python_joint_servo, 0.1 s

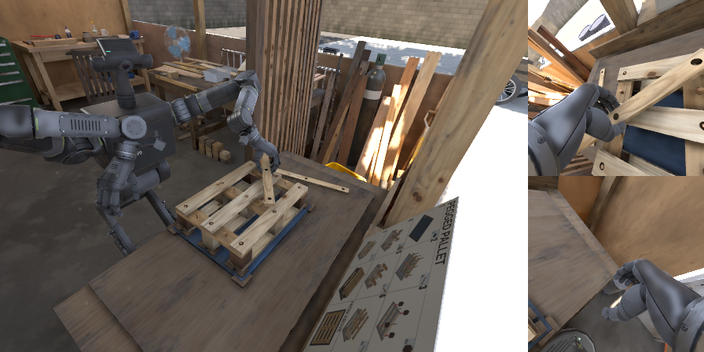R joints 145 39 -118 131 -76 104 -34, 346 -225 211, 0 0 -100, 37 -93 0, 62, tips 15 8 125, 21 85 126, 4 85 126, -12 85 122, -27 88 109. L joints 127 44 -116 111 74 -86 102, 509 241 169, 0 0 -100, -79 -61 0, 28, tips 15 -27 124, 21 -70 125, 4 -70 125, -13 -70 121, -28 -67 110. Torso joints 247. Base. Camera 980 -443 726, -47 67 -58, 80 60 5
right.servo_j([2.537, 0.678, -2.057, 2.280, -1.327, 1.813, -0.596])
right.gripper.move(0.062)
right.move_thumb(0.015, 0.008, 0.125)
right.move_index(0.021, 0.085, 0.126)
right.move_middle(0.004, 0.085, 0.126)
right.move_ring(-0.012, 0.085, 0.122)
right.move_little(-0.027, 0.088, 0.109)
left.servo_j([2.219, 0.765, -2.029, 1.929, 1.289, -1.506, 1.782])
left.gripper.move(0.028)
left.move_thumb(0.015, -0.027, 0.124)
left.move_index(0.021, -0.070, 0.125)
left.move_middle(0.004, -0.070, 0.125)
left.move_ring(-0.013, -0.070, 0.121)
left.move_little(-0.028, -0.067, 0.110)
torso.move(0.247)
base.move(0.000, 0.000, 0.000)

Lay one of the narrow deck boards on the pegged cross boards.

right.move_middle(0.004, 0.086, 0.126)
left.servo_j([2.210, 0.745, -1.989, 2.000, 1.278, -1.447, 1.710])
left.gripper.move(0.013)
left.move_thumb(0.016, -0.053, 0.114)
left.move_index(0.021, -0.053, 0.120)
left.move_middle(0.004, -0.062, 0.123)
left.move_ring(-0.012, -0.065, 0.120)
